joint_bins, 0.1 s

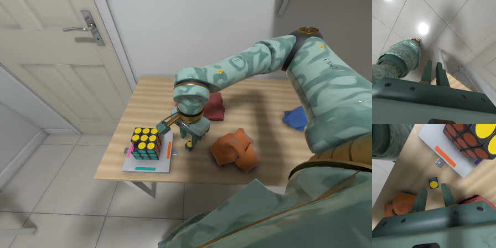R joints 111 46 -99 134 -123 100 -53, 395 -160 74, 0 1 -100, 94 35 1, 36. L joints 91 75 -52 136 159 -140 22, 373 311 183, -1 0 -100, 100 -8 -1, 12. Torso joints 185. Base. Head -30 52. Camera 203 -38 449, 53 -31 -79, -50 -87 0

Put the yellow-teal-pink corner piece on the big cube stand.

128 128 127 127 128 128 128 83 128 128 128 128 128 128 128 28 128 128 128 128 128 128
